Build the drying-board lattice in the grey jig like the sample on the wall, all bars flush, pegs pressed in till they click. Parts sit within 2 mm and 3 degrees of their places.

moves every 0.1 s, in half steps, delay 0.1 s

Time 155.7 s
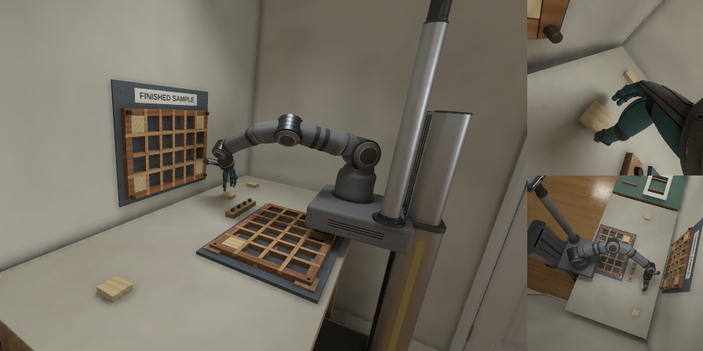C515 R469592534500600499536500593062t513502604i520577605m505577605e524516469

hold
R500500502
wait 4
R500520502500504502500t500502500i500498500m500499500
R500538502500506502500t500507501i500495501m500497500
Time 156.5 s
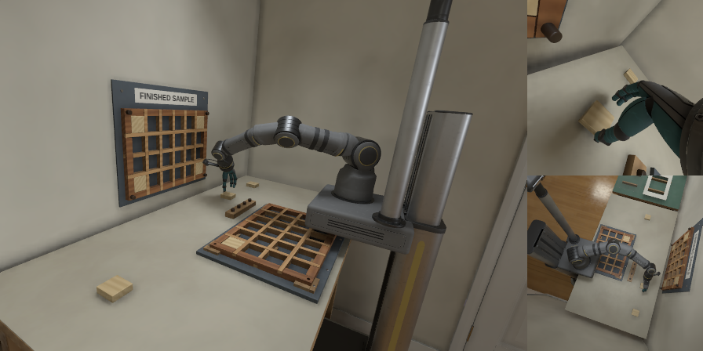C515 R469593535500600500536500593062t513502604i520577605m505577605e524518470

R500546502t500505500i500494500m500495500
R500538502t500504500i500494500m500495500
R500524502t500502500i500495500m500495500
Rt500503500i500495500m500495500
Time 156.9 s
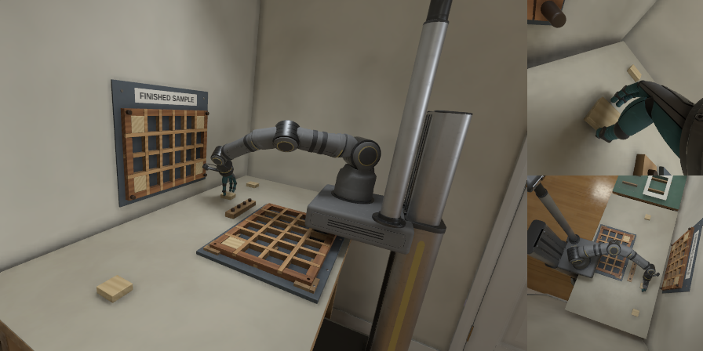C515 R469599535500600500539500592051t513507605i520570605m505572605e523522471

Rt500503500i500495500m500495500
Rt500498500i501500500m500495500
Rt500499500i500499500m500499500
Rt500507499i500497499m500498499
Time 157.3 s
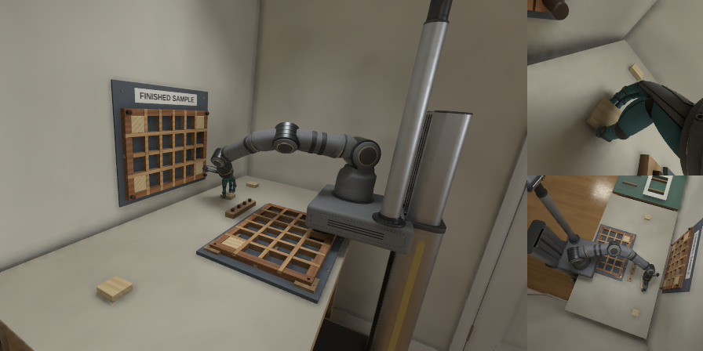C515 R469601535500600500539500592047t513508605i520567605m505567606e523523472

Rt501515499i499494500m500496499
Rt501518498i499492499m500493498
Rt501516498
Rt501517497i499490498m500491498
R502500500i499490499
hold
R502498500
